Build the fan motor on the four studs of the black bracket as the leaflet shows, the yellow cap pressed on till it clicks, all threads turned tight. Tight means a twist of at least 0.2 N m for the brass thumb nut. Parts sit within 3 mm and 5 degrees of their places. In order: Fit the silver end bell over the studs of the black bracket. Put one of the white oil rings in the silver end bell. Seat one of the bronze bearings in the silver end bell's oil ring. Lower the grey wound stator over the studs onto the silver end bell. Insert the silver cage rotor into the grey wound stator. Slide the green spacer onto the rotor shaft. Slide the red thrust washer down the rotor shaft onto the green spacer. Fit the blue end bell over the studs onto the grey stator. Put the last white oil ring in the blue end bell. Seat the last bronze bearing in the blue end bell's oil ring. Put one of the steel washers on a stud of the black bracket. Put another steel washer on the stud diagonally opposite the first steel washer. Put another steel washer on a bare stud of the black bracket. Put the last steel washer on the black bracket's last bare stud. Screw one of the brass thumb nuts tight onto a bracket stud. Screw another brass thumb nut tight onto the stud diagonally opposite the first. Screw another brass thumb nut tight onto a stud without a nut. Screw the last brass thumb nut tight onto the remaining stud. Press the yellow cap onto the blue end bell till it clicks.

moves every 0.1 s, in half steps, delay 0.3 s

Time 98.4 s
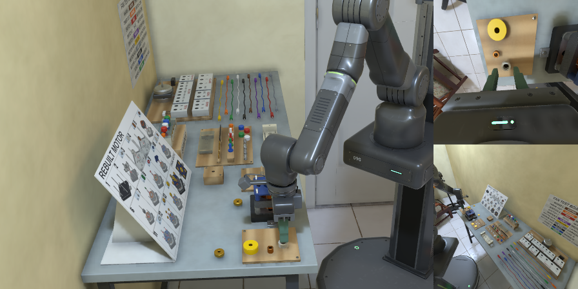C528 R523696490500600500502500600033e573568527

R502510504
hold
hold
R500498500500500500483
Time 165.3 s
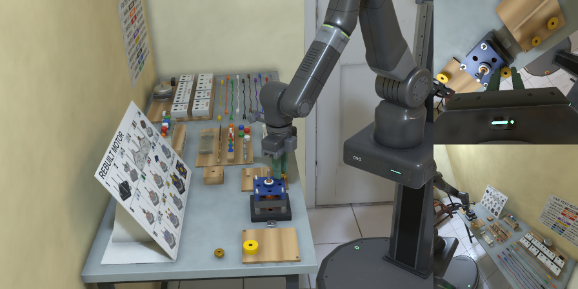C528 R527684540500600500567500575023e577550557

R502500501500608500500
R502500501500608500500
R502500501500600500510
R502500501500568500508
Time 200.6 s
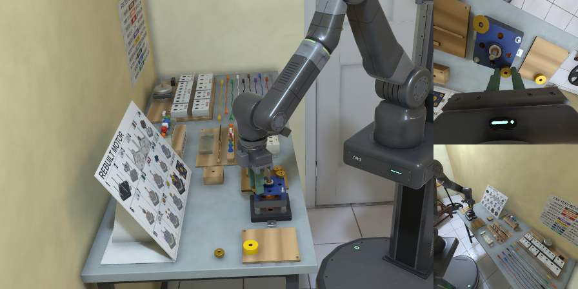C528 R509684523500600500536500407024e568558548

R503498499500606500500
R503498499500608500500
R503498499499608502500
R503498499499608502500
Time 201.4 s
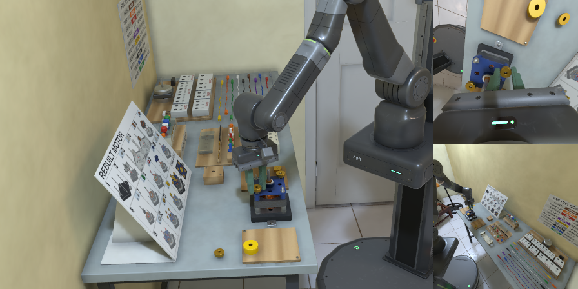C528 R509684524500600500405500470024e569558548

R500500500500608500500
R500500500497608501500
R500500500499608502500
R500500500500606500500
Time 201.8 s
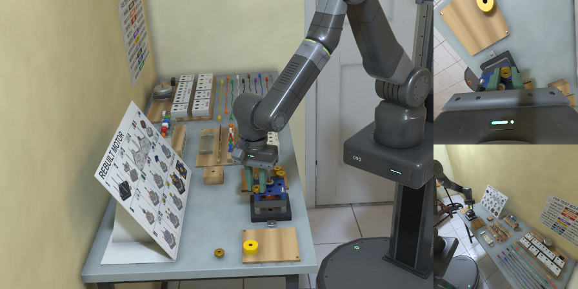C528 R509684524500600500413500550024e568558548

R500500500500606500500
R500500500500608500500
R500500500499608502500
R500500500499608502500
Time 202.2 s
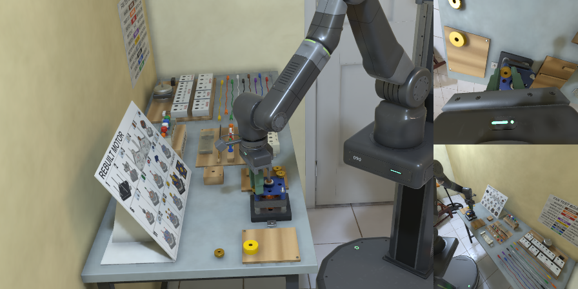C528 R509684523500600500477500597024e568558548

R500500500499608502500
R500500500500608500500
R502500501497606501500
R502500501499606502500
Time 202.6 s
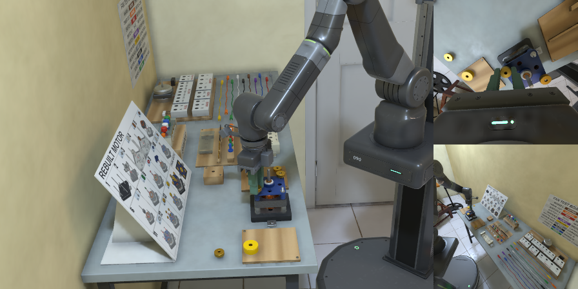C528 R509684523500600500557500582024e568558548

R502500501500608500500
R502500501500608500500
R502500501500608500500
R502500501500602500510
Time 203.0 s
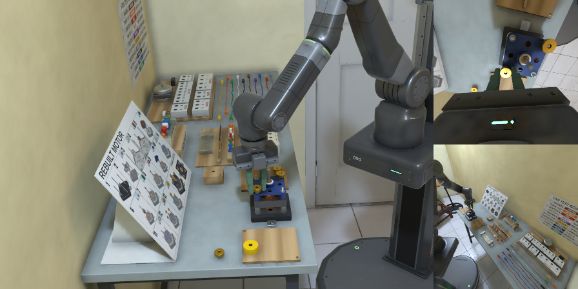C528 R509684523500600500599500515024e568558548

R502500501500570500508
hold
R502500501500466500500
R502500501500414500500
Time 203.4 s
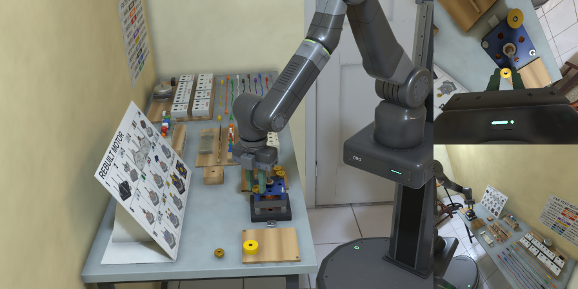C528 R509684523500600500581500441024e568558548

R502498501500394500500
R502498501500392500500
R502498501500392500500
R502498501500392500500
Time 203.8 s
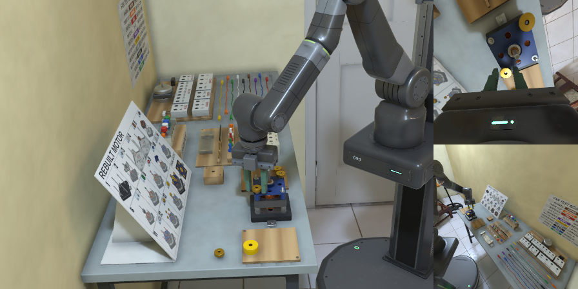C528 R509684523500600500597500474032e568558548

R502498501500390500500
R502498501500390500500
R502498501500392500500
R502498501500392500500
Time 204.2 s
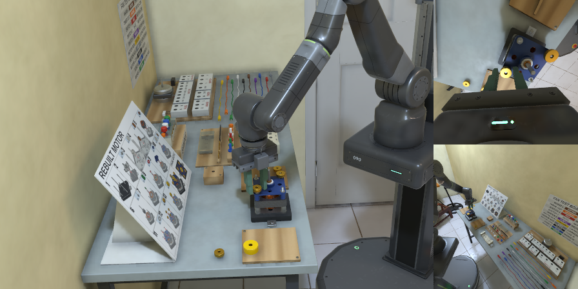C528 R509684523500600500584500554032e568558548

R502500501500392500500
R502500501500392500500
R502498501500392500500
R502498501500392500500
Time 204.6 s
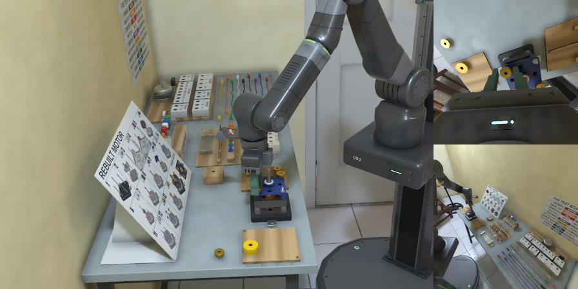C528 R509684523500600500516500599032e568558548

R502498501500390500500
R502498501500390500500
R502498501500392500500
R502500501500392500500
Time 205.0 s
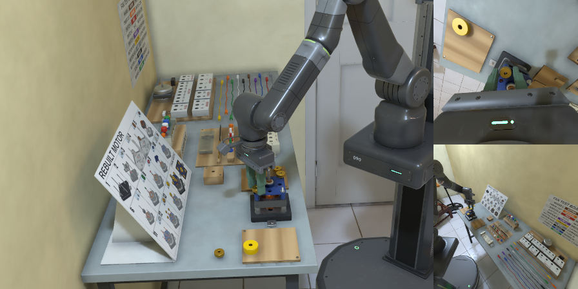C528 R509684523500600500438500578032e568558548

R502500501499392502500
R503498499499392502500
R502498501500392500500
R502498501502390501500
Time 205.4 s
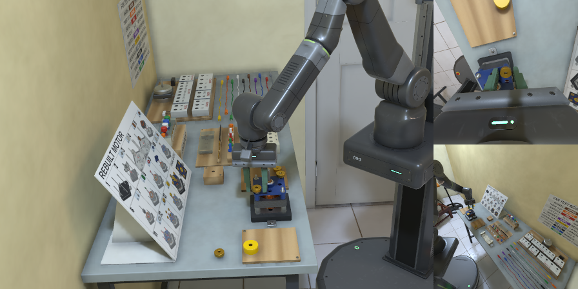C528 R509684523500600500400500506032e568558548

R502498501500390500500
R503498499500392500500
R500500500499392502500
R502500501499392502478
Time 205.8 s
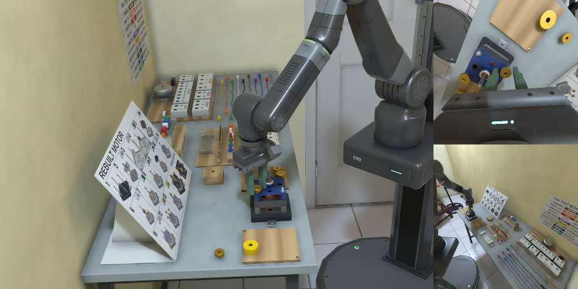C528 R509684523500600500429500430032e568558548

R502498501500392500500
R502498501500398500500
R502498501500438500500
R502498501500480500500
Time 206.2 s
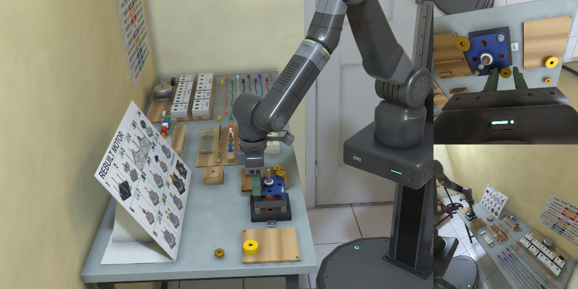C528 R509684523500600500504500400032e568558548

hold
hold
hold
hold
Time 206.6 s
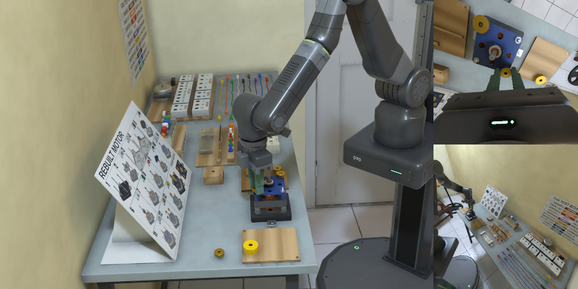C528 R509684523500600500541500409024e568558548

R502498501500546500500
R502498501500592500500
R502498501500606500500
R502498501500606500500
R502498501500606500500
R503498499500608500500
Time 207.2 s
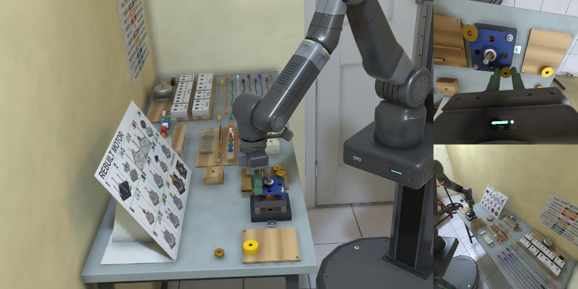C528 R509684523500600500508500400024e568558548

R503498499500608500500
R503498499500608500500
R503498499500608500500
R503498499500606500500
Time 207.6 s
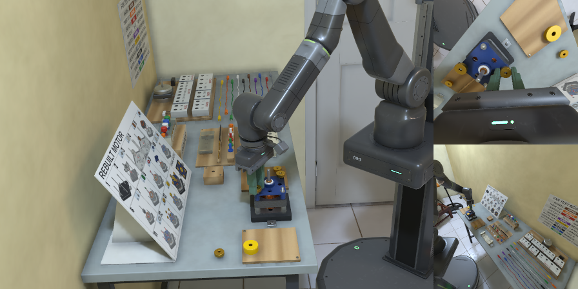C528 R509684523500600500432500426024e568558548

R502498501500606500500
R500498500500608500500
R500498500500608500500
R501498498498608499500
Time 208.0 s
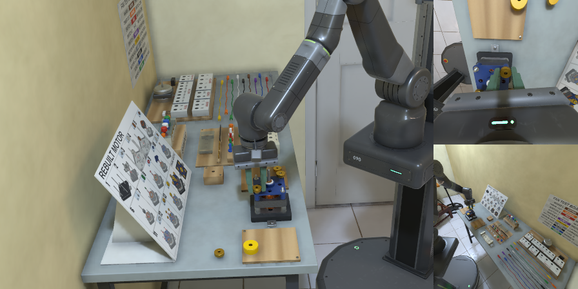C528 R509684524500600500400500500024e568558548

R501498498497608501500
R500498500499608502500
R500498500500606500500
R502498501500606500500
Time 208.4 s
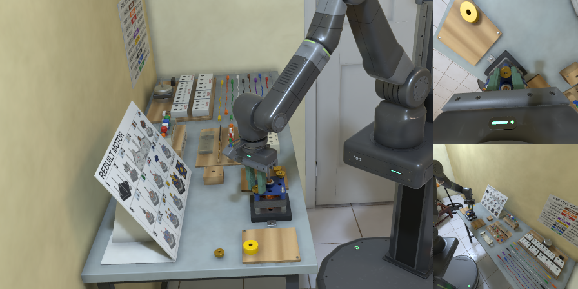C528 R509684523500600500432500574024e568558548

R502498501500608500500
R502498501500608500500
R502500501500608500500
R502500501499608502500
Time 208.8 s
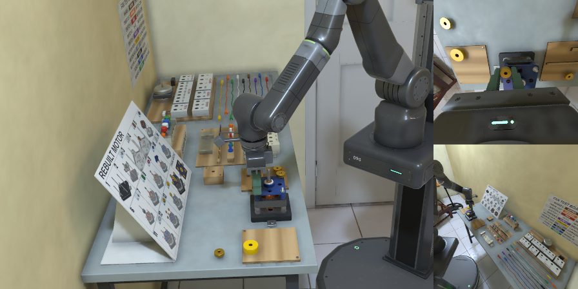C528 R509684523500600500508500600024e568558548

R502500501499608502500
R502500501500608500500
R502500501500606500500
R502500501500606500500
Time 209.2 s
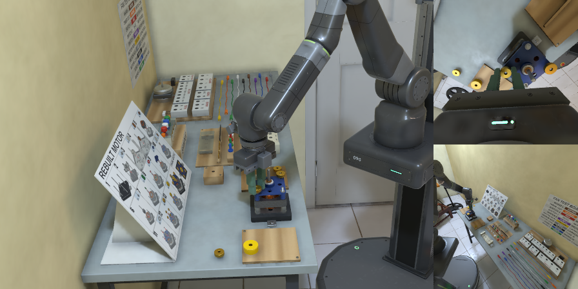C528 R509684523500600500579500561024e568558548

R502500501500608500500
R502500501500602500510
R502500501500570500508
hold
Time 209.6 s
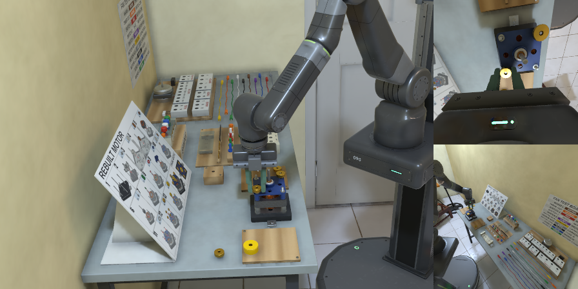C528 R509684523500600500599500484023e568558548

R502500501500466500500
R502498501500416500500
R502498501500394500500
R502498501500390500500
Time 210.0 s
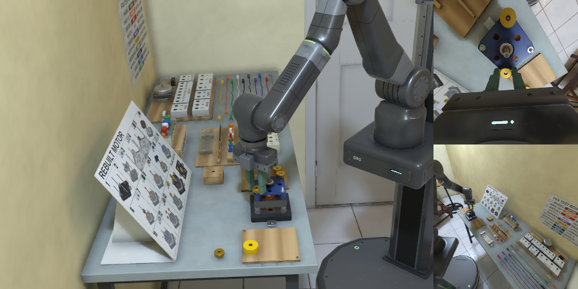C528 R509684523500600500577500437034e568558548

R502498501500392500500
R502498501500392500500
R502498501500392500500
R502498501500392500500
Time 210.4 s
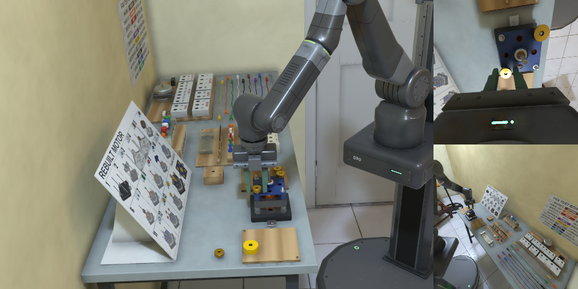C528 R509684523500600500600500505031e568558548

R502498501500390500500
R503498499500390500500
R503500499500392500500
R502500501500392500500
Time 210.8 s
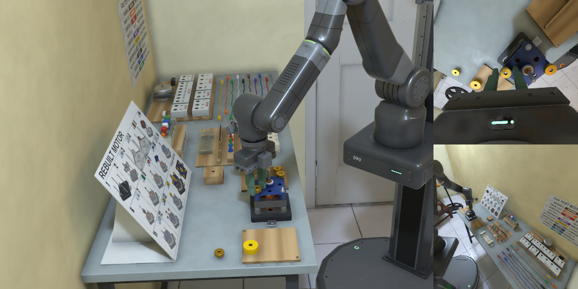C528 R509684523500600500564500577031e568558548

R502498501500392500500
R502498501500392500500
R502498501500392500500
R502498501500392500500
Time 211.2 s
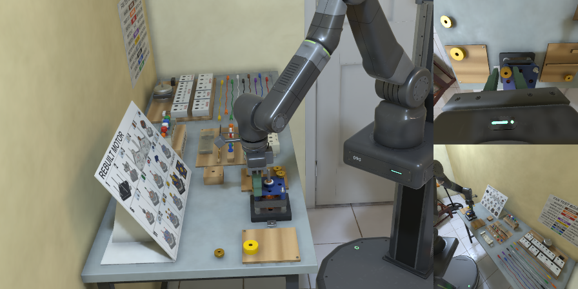C528 R509684523500600500485500599031e568558548

R500498500500390500500
R500498500499390502500
R502500501499392502500
R503498502502392501500
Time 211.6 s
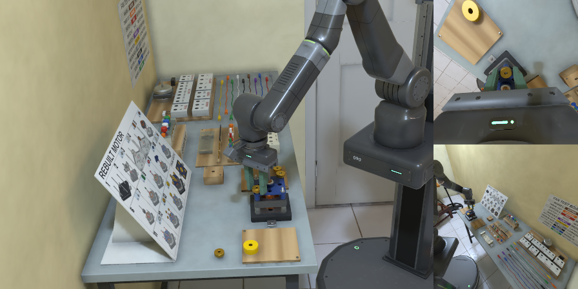C528 R509684523500600500417500555031e568558548

R502498501502392501500
R502500501500392500500
R502500501500392500500
R502498501500390500500
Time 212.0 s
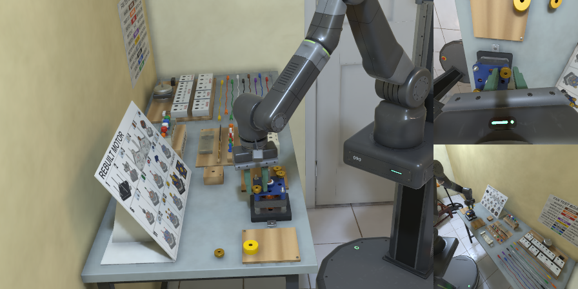C528 R509684523500600500403500475031e568558548

R502498501500390500500
R502498501499392502478
R502498501499392502500
R502498501500400500500
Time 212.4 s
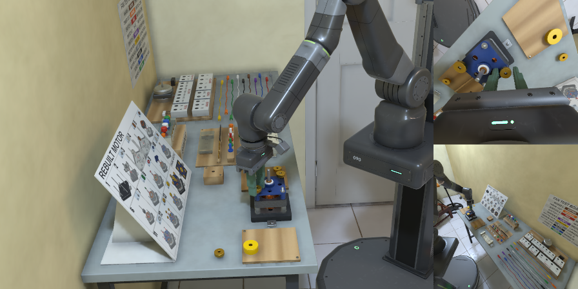C528 R509684523500600500454500411031e568558548

R502500501500438500500
R502500501500478500500
hold
hold
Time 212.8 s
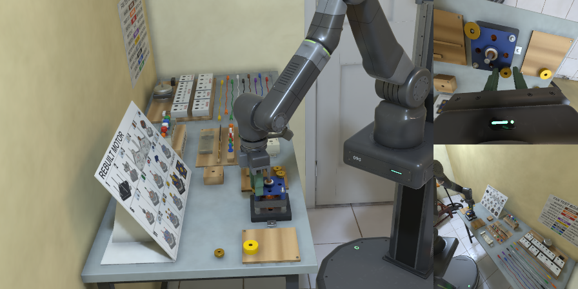C528 R509684523500600500532500405024e568558548

hold
hold
R502500501500546500500
R502500501500592500500
R502500501500606500500
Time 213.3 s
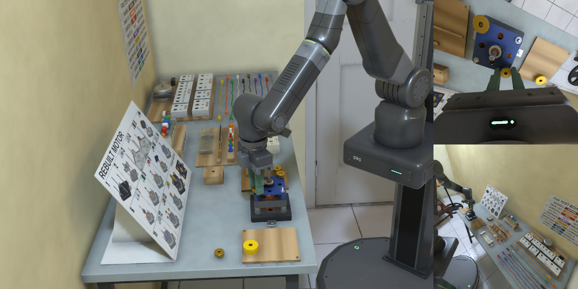C528 R509684523500600500542500409023e568558548

R502500501500608500500
R502500501500608500500
R502500501500608500500
R502500501500608500500
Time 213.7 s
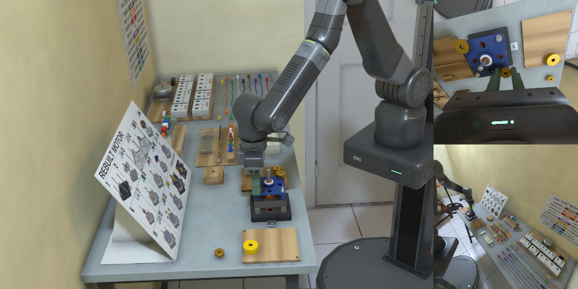C528 R509684523500600500477500403023e568558548

R502500501500606500500
R502500501500606500500
R502500501500608500500
R502500501500608500500
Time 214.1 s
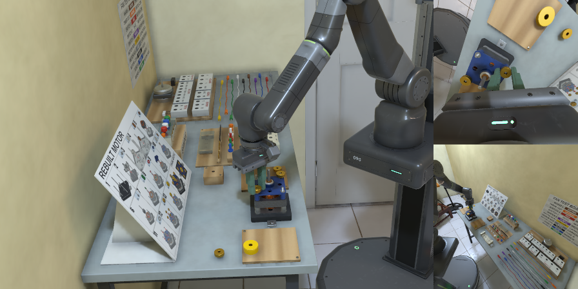C528 R509684523500600500413500451023e568558548

R502500501500608500500
R502500501499608502500
R502500501499608502500
R502500501500606500500
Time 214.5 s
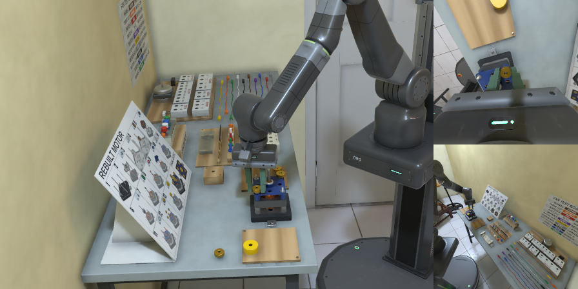C528 R509684523500600500405500531023e568558548

R502500501500606500500
R502500501500608500500
R502500501498608499500
R502500501498608499500
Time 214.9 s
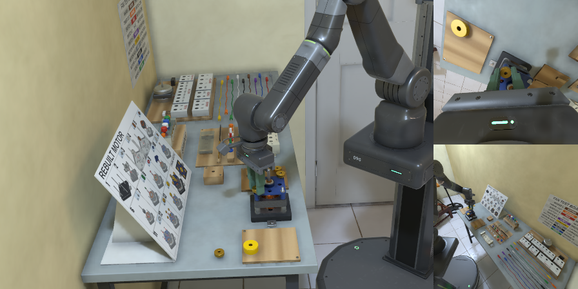C528 R509684523500600500458500591023e568558548

R502500501500608500500
R502500501500608500500
R502500501500608500500
R502500501500606500500
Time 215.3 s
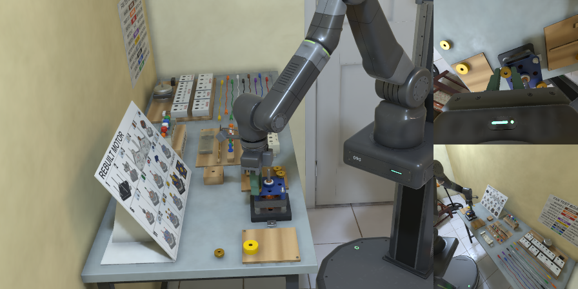C528 R509684523500600500539500592023e568558548

R502500501500606500500
R502500501500608500500
R502500501500608500500
R502500501500608500500
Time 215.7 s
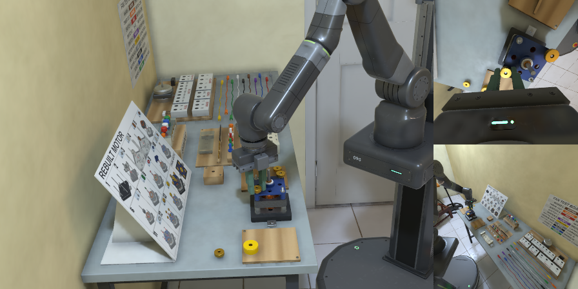C528 R509684523500600500594500534023e568558548

R502500501500602500510
R502500501500570500509
hold
R502500501500466500500
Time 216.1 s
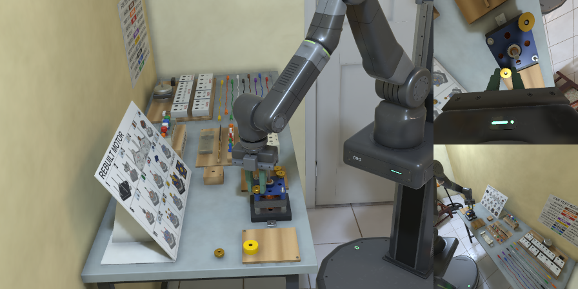C528 R509684523500600500589500454023e568558548

R502500501500414500500
R502500501500394500500
R502498501500392500500
R502498501500392500500
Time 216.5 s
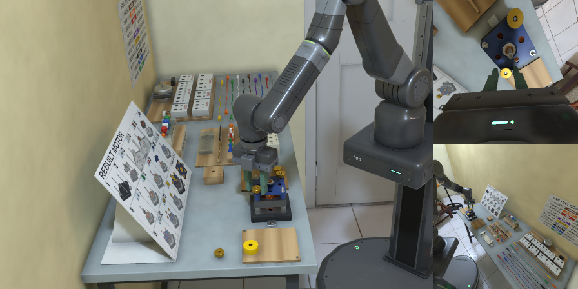C528 R509685523500600500589500454032e568558548

R500498500500392500500
R500498500500392500500
R502498501500390500500
R502498501500390500500
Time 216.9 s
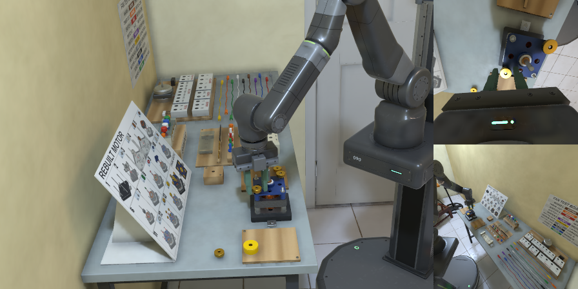C528 R509685523500600500594500535032e568558548

R503498499500392500500
R503500499500392500500
R502500501500392500500
R502498501500392500500
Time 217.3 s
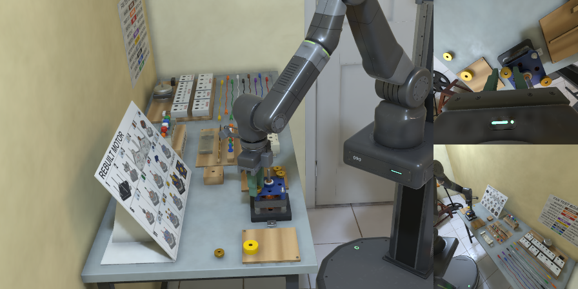C528 R509684523500600500536500593032e568558548

R502498501500392500500
R502498501500390500500
R502498501500390500500
R502498501500392500500
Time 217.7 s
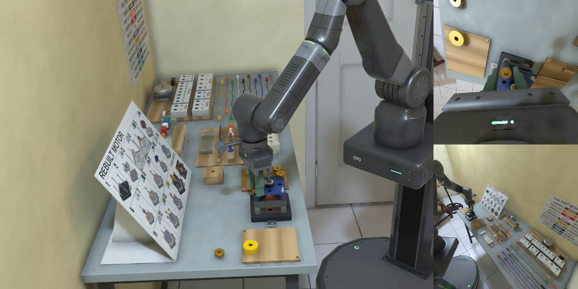C528 R509685523500600500456500590032e568559548

R502500501500392500500
R502500501499392502500
R502498501499392502500
R502498501500392500500
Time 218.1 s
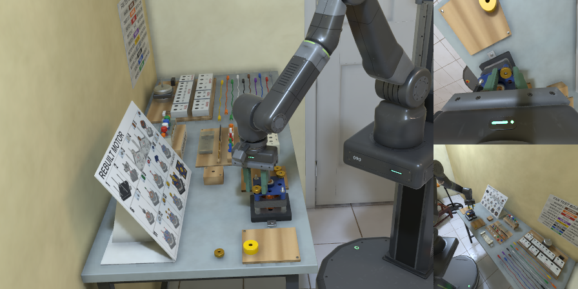C528 R509685523500600500404500527032e568558548

R502498501500390500500
R502498501500390500500
R502498501500392500500
R502500501499392502500
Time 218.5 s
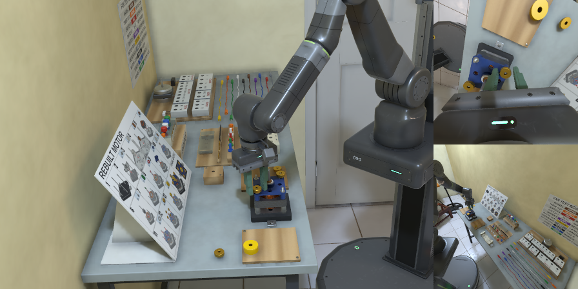C528 R509685523500600500416500446032e568558548

R502500501499392502478
R502498501502392501500
R502498501502398501500
R502498501500438500500
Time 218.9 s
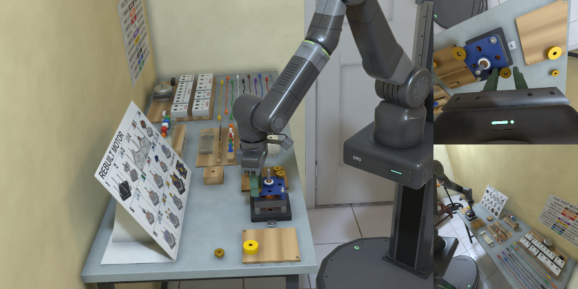C528 R509685523500600499483499401032e568559548

R502498501498480499500
hold
hold
hold
